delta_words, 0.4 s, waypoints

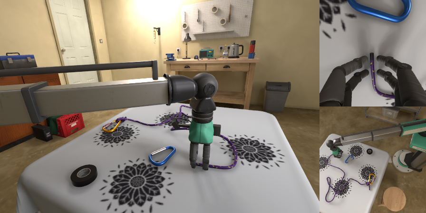R 113 344 417, 0 100 0, 31 0 95, 19, tips 18 -18 146, 18 17 146, -18 17 146, -18 -17 146. Camera 1072, -2 34 94, 100 5 0

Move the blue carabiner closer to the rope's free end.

R up 10 open 2t500499500i500501500m500502500r500499500
